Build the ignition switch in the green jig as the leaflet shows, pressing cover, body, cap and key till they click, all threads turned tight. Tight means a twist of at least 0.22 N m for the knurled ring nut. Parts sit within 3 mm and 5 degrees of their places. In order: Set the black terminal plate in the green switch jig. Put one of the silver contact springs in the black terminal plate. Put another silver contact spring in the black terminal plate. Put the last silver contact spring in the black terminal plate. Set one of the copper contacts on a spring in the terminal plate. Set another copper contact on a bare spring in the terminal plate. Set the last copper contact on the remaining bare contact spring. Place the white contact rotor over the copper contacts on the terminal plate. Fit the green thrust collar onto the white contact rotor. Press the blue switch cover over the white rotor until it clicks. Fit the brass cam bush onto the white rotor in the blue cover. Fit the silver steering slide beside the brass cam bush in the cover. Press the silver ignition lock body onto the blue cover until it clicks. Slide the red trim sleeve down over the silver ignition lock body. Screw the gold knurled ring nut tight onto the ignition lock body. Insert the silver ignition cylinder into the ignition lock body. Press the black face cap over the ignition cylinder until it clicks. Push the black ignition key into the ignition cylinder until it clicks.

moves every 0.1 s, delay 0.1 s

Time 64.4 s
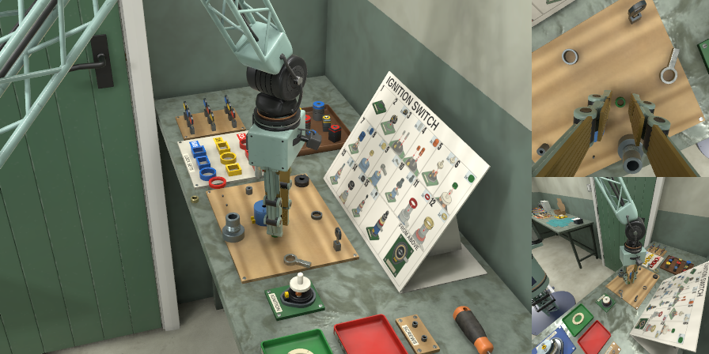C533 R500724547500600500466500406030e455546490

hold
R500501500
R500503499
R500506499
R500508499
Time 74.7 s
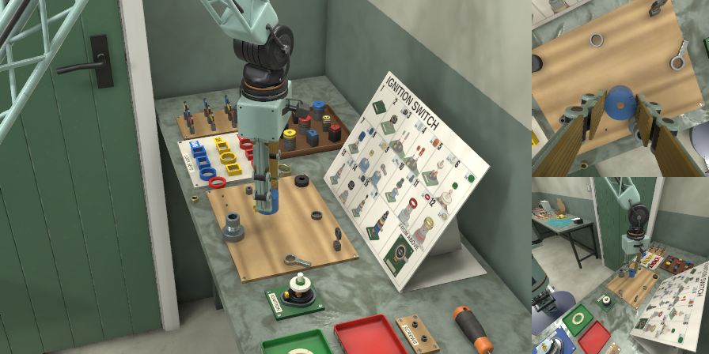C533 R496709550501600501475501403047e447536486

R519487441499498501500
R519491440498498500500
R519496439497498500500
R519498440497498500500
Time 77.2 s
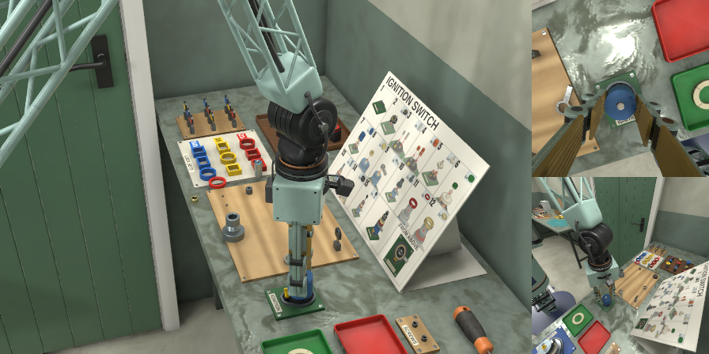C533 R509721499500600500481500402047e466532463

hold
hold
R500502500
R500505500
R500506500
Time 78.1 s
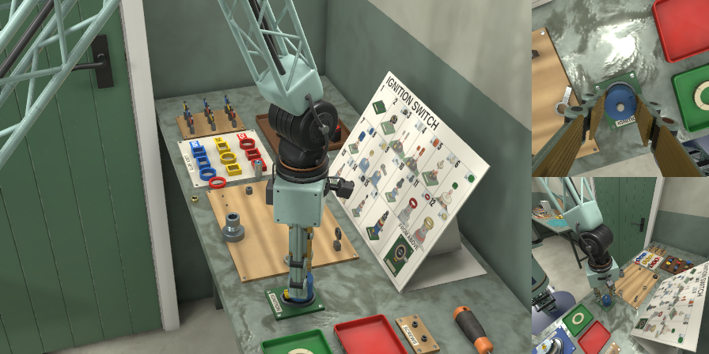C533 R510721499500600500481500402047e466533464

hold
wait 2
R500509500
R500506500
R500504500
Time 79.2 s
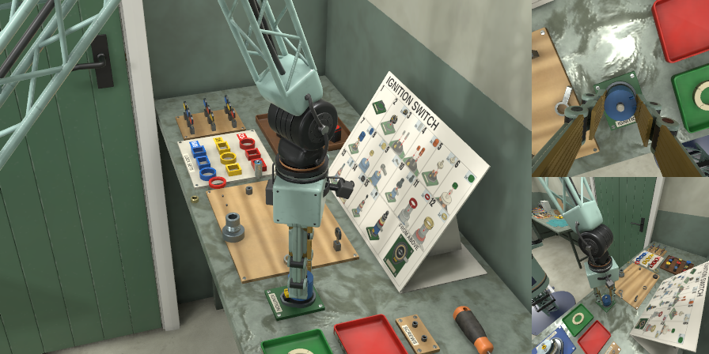C533 R510721499500600500481500402047e466532463

hold
hold
hold
hold
R500502500
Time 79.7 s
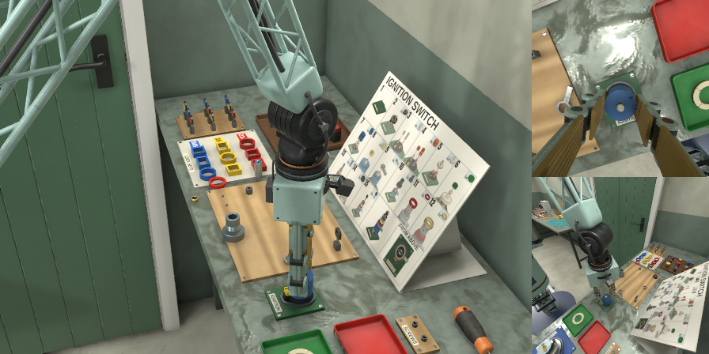C533 R510720499500600500481500402047e465532463

R500504500
R500504500
R500502500
R500501500
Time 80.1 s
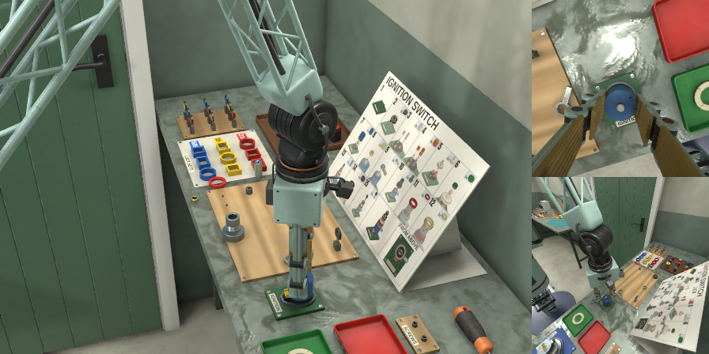C533 R510721499500600500481500402047e466533463

R500501500500500500510
R500500500500500500507
hold
hold
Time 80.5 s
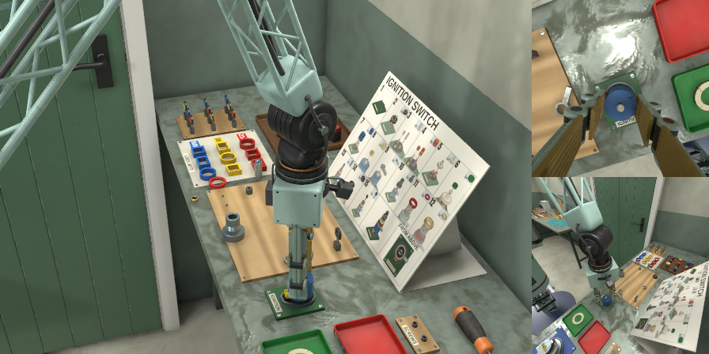C533 R510722499500600500481500402054e466533463

hold
hold
R500491500
R499479501
R495467505
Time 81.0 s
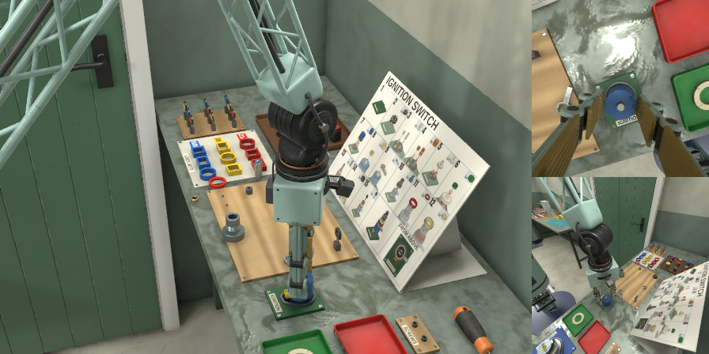C533 R510717499500600500481500402054e464530462

R490464514500499500477
R479474530500496500500
R468489544499494501500
R463500552499492501500
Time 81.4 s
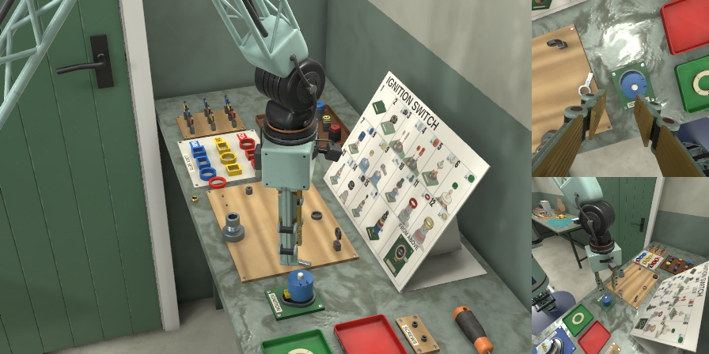C533 R502706511501600500486500401034e453524465

R462501553500491501500
R462500552501491501500
R463501552501491501500
R462502552501491501500
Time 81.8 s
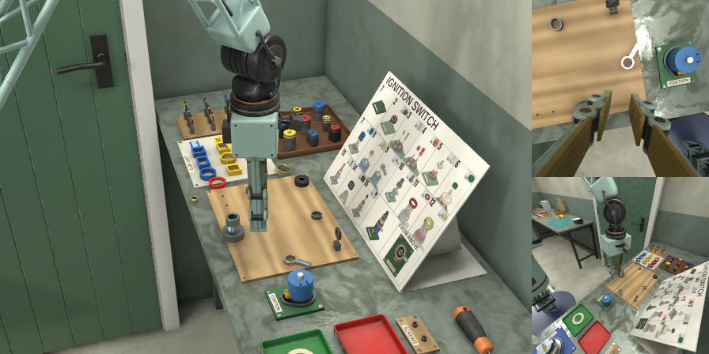C533 R487706533501600499499499400031e443527478

R462503552502491501500
R462505553502491501500
R463506552502491501500
R462510552502491501500
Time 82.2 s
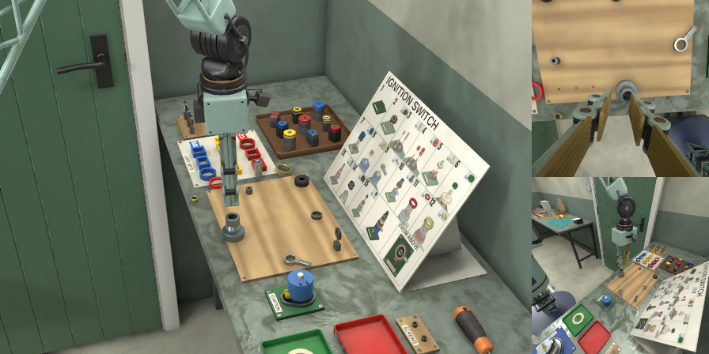C533 R471708556501600498512498401031e433533492

R463513550502491501500
R466518547502491501500
R470523543502492501500
R478527531502494501500
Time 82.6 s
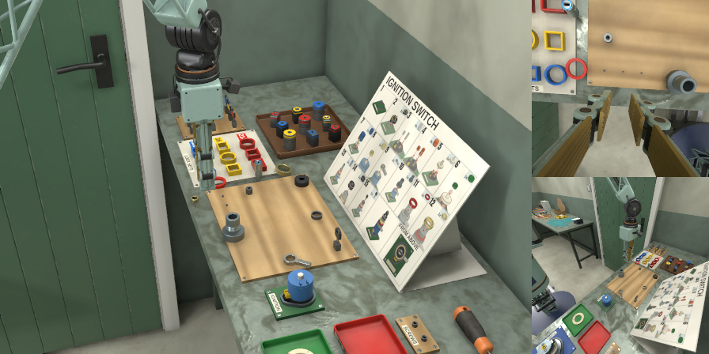C533 R458715577500600498524498403031e425543506

R485528520502496500500
R493523511
R497517504
R500508501
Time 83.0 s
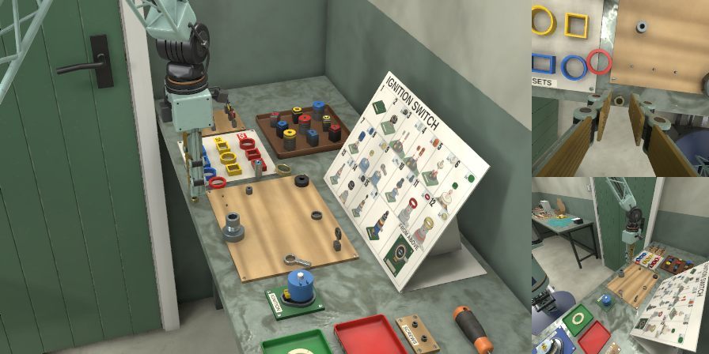C533 R454724583501600499528498404031e424551512

R500504500
hold
hold
hold
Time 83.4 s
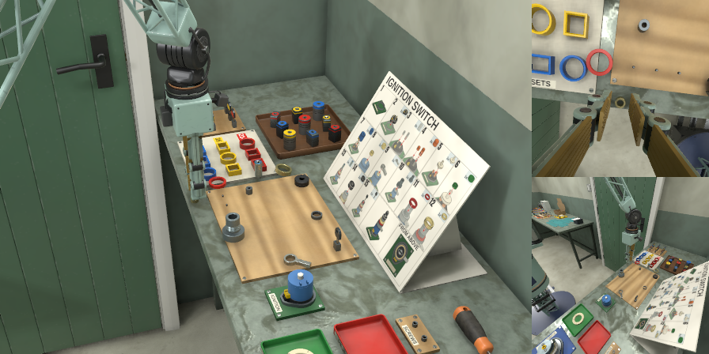C533 R454725583501600500528500404031e424551512

R500503499
R500506499500500501500
R500509499
R501509500
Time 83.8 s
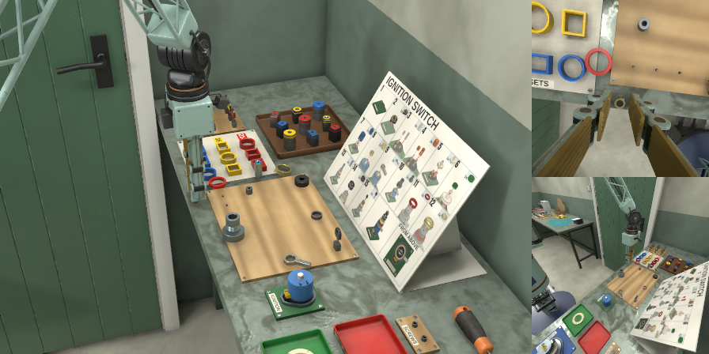C533 R454728583500600500528500404031e425552513

R500507500
R500505500
hold
hold
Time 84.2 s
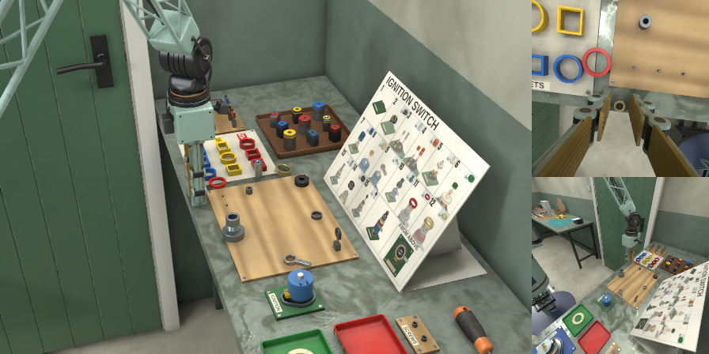C533 R454730583500600500528500404031e425554514

R500499500500500500485
hold
hold
hold
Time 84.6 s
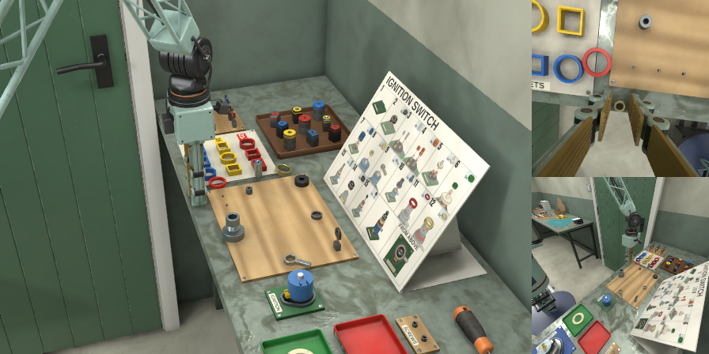C533 R454730583500600500528500404019e425554514

hold
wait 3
R500490500
R501478498500499500500
R508465489500495500500
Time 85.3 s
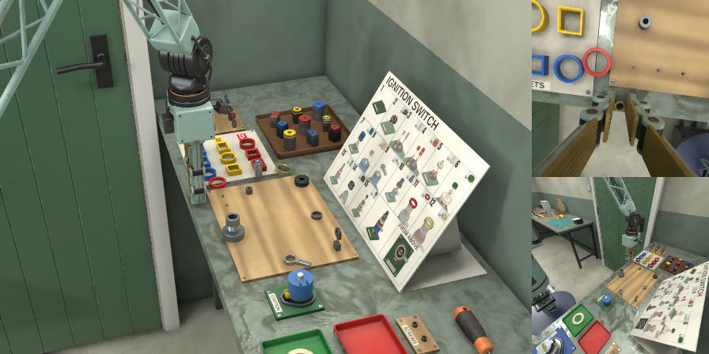C533 R454727583500600500528500404019e425551512

R516461479500490500500
R527467465500483500500
R533478454500476500500
R538488449499473501500
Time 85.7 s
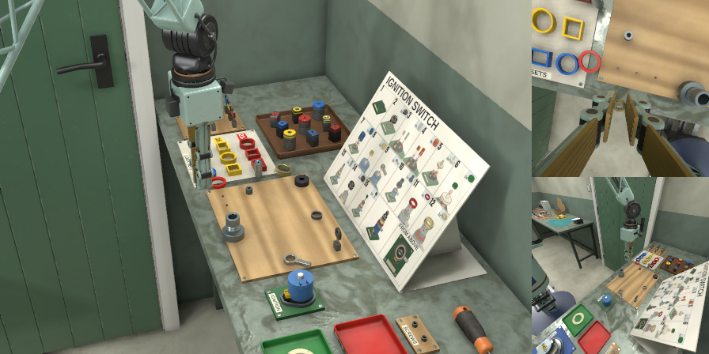C533 R461713571500600501546501411019e429537499

R539492447498473500500
R540497447498473500500
R539499447498473500500
R539500447498473499500
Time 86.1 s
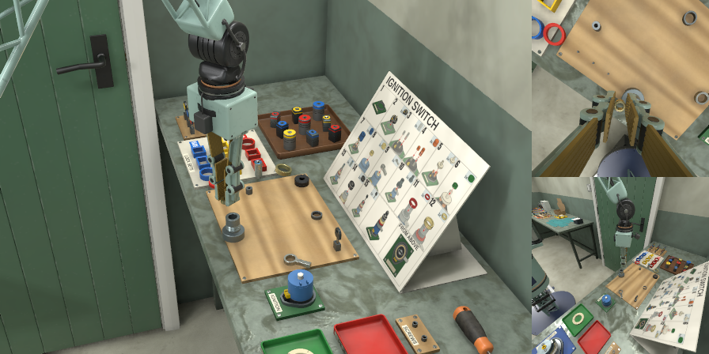C533 R477710548499600502578502437019e440531485

R539500447498473499500
R539500447498473499500
R539501448499474499500
R538501449499474499500
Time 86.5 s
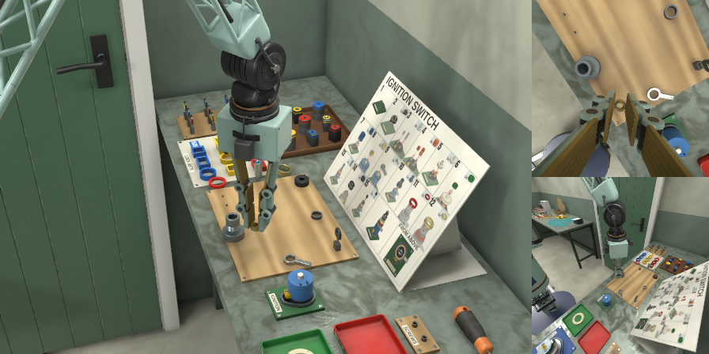C533 R493709525499600502596501473019e451527472

R536501452498476499500
R530501460498482499500
R524502468498489498500
R517503478498494498500
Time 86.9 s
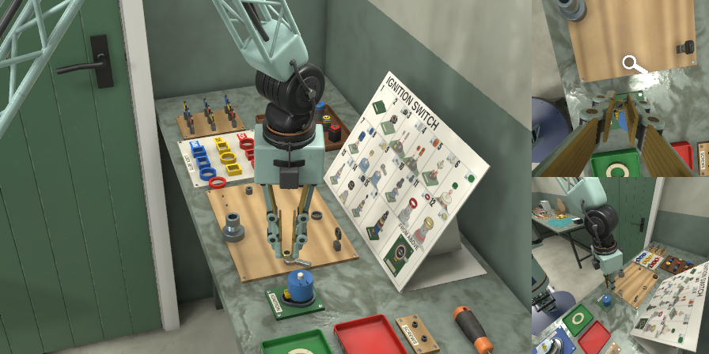C533 R506710505499600502600501503019e459526461

R510504487
R504504495
hold
R500501500
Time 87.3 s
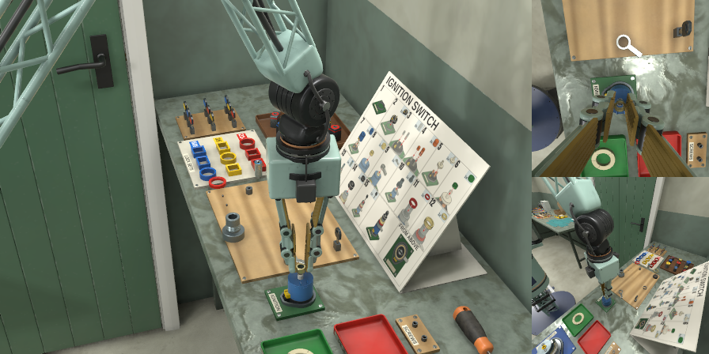C533 R510711500500600501600500507019e461527460

hold
hold
hold
R500502500
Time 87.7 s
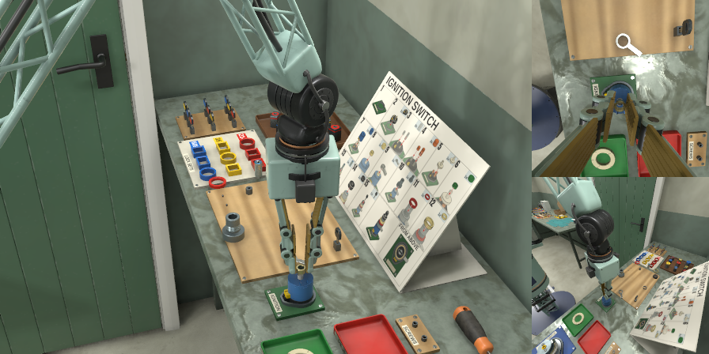C533 R510711500500600500600500507019e461527460

R500504500
R500506500
R500506500
R500507500
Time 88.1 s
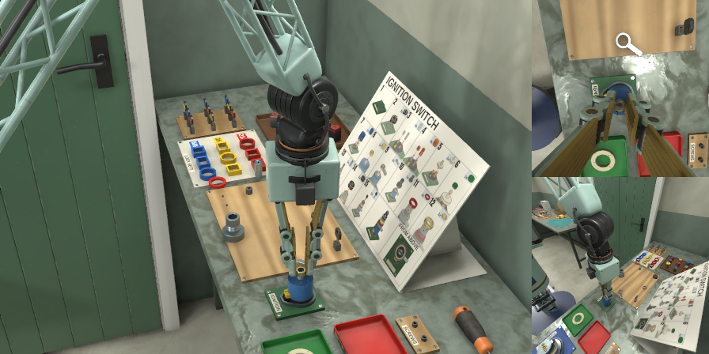C533 R510713500500600500600500507019e462528461

R500508500
hold
hold
hold
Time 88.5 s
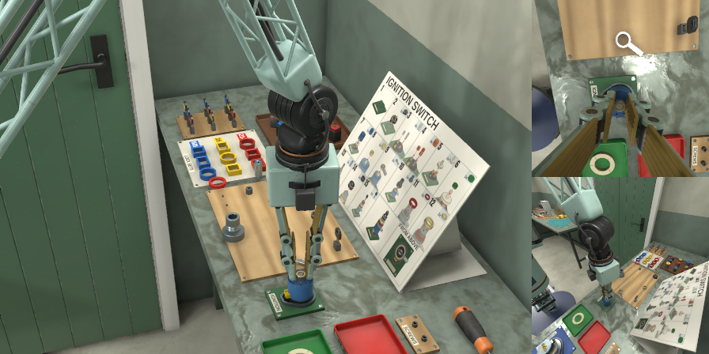C533 R510715500500600500600500507019e463529462

R500500500500500500506
hold
hold
hold
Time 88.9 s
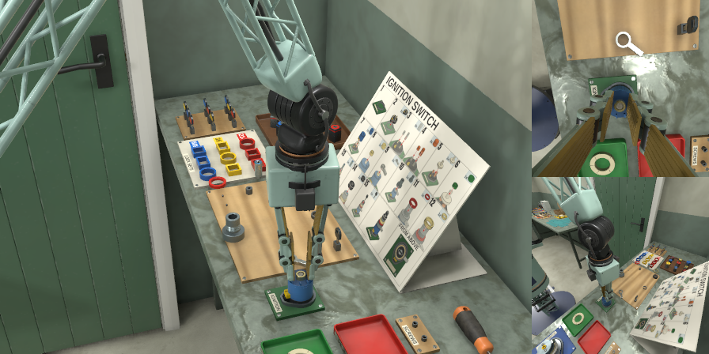C533 R510715500500600500600500507025e463529462

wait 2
R500491500
R499482502500498500500
R497478513500490500500
R495483526500479500515
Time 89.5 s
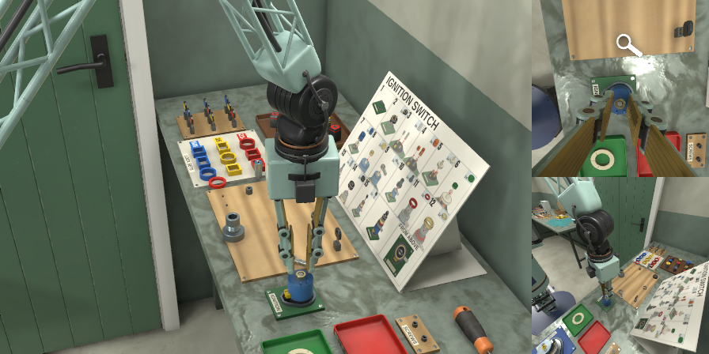C533 R509709502500600500599500513025e459526460

R494493537499470500500
R493503540499464500500
R493517540500461500500
R494526534501462501500
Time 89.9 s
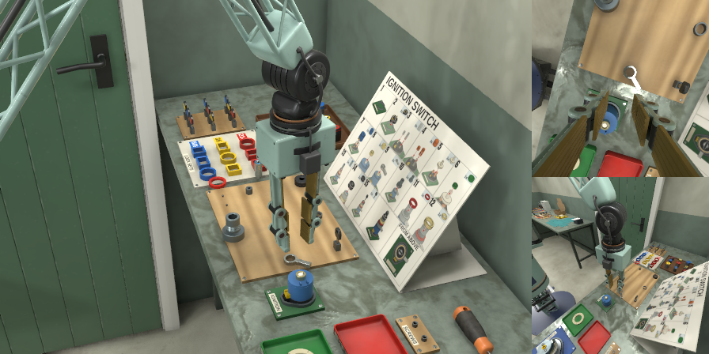C533 R507710518500600499580501560040e457530470

R496529523502467500500
R498529512502474500500
R499522504502484500500
R500515501502493500500
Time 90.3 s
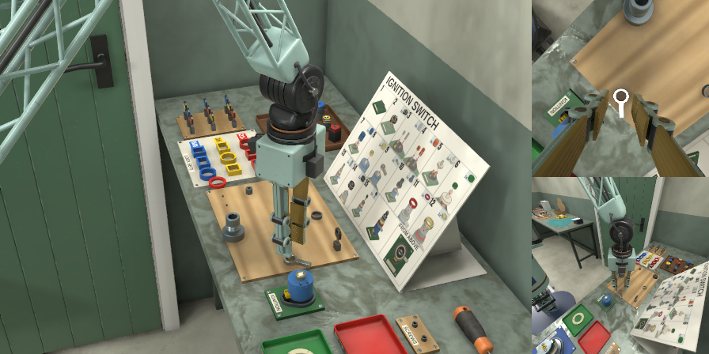C533 R506721525499600499551501586040e460539478

R500508500
R500503500
hold
R500500500500500500500
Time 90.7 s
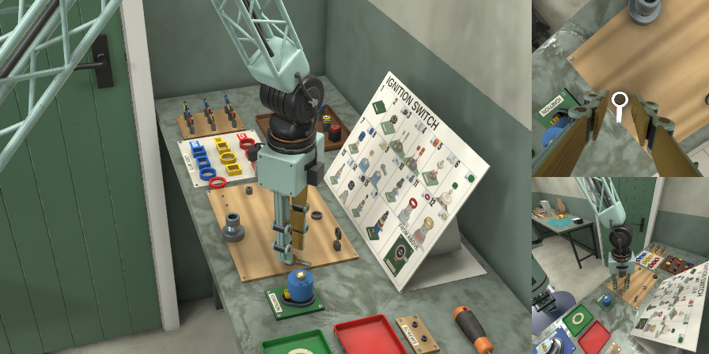C533 R506723525500600500550500587040e461540479

hold
hold
R500503500
R500506499
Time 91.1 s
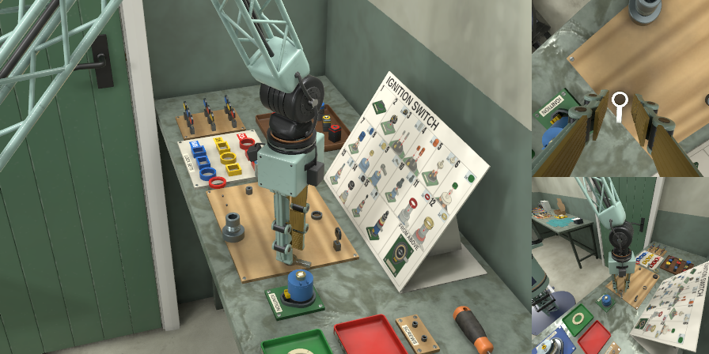C533 R506724525500600500550500587040e461541479

R500508500500500499500
R500507500
R500507500
R500505499
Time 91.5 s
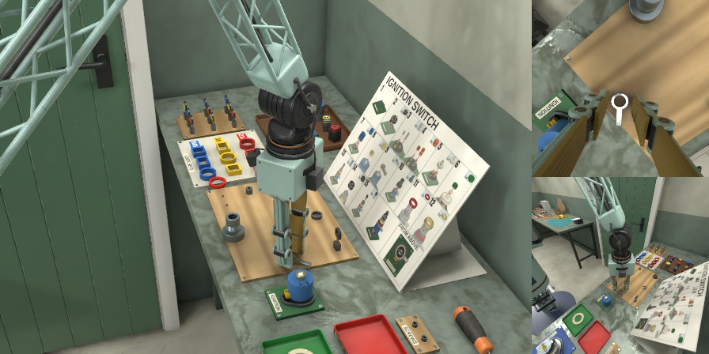C533 R506727525500600500550500587040e462542480

R500503500
hold
R500500500500500500484
hold
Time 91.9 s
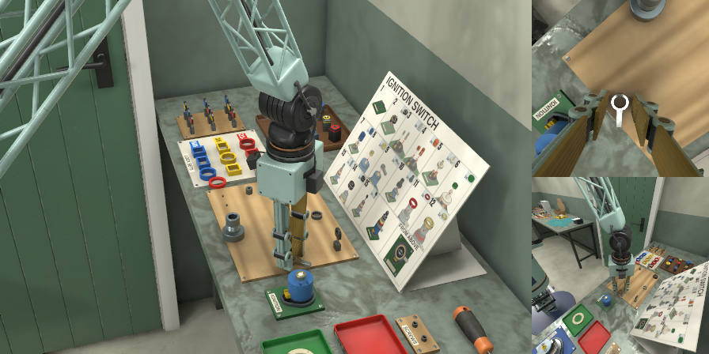C533 R506728525500600500550500587040e462543480

hold
hold
hold
hold
R500489500
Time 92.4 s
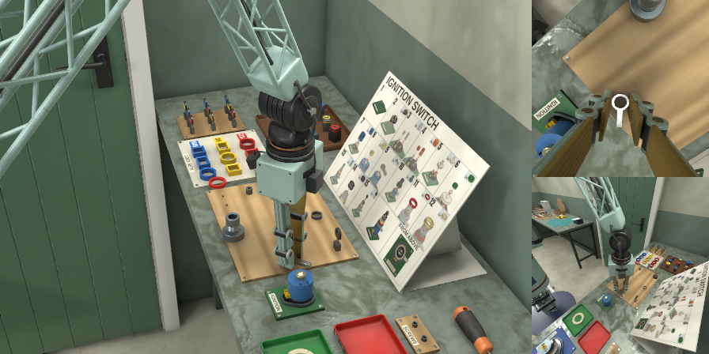C533 R506728525500600500550500587027e462543480

R501477498500503500500
R502463490500517500500
R504458479500531501500
R507464463500539501500
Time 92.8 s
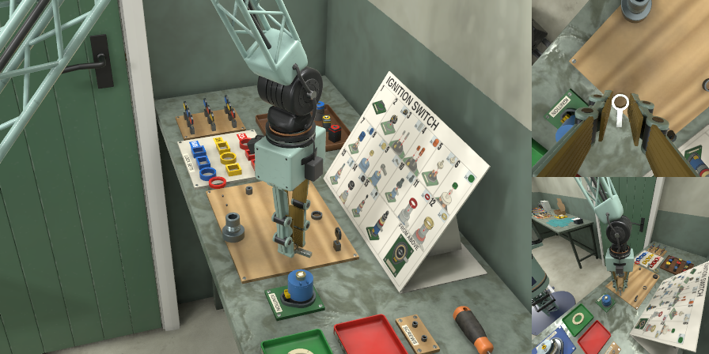C533 R507714521501600501569499572027e458533472

R509477453499540501500
R509492453499536502500
R507500461499529501500
R505507475498518501500
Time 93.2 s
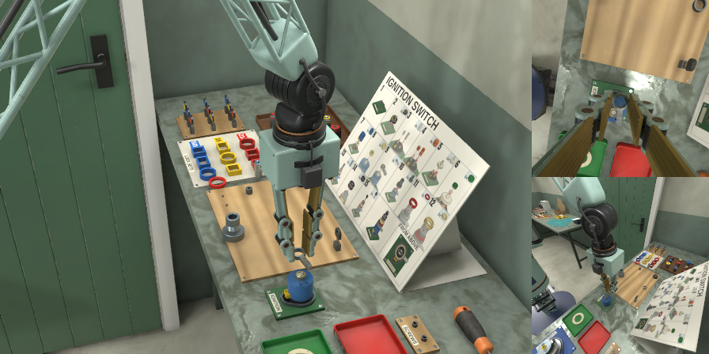C533 R509708502500600502596499528027e459525459

R502509487498508500500
R501508495
R500504498
R500501500
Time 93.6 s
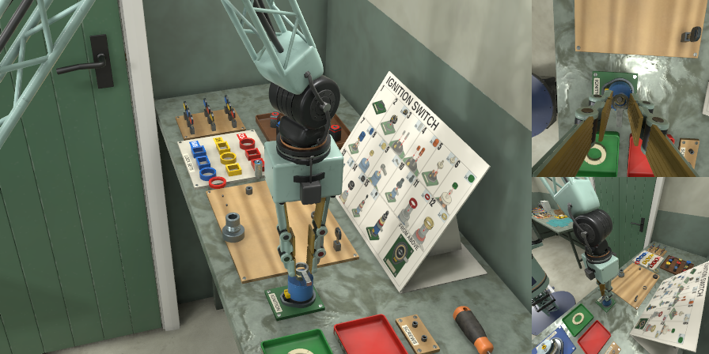C533 R510711498500600500598500521027e461526459

hold
hold
R499502500
R499504500
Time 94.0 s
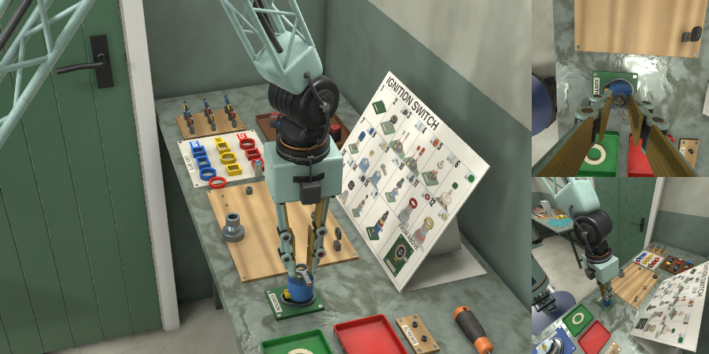C533 R510711498500600500598500521027e461526459

R499506500
R500506500
R500507500
R500507500
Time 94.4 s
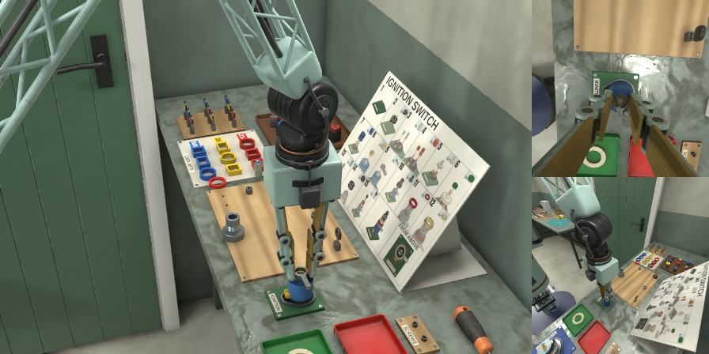C533 R510714499500600500598500521027e462528460

R500505500
R500502500
hold
hold
R500500500499500500510
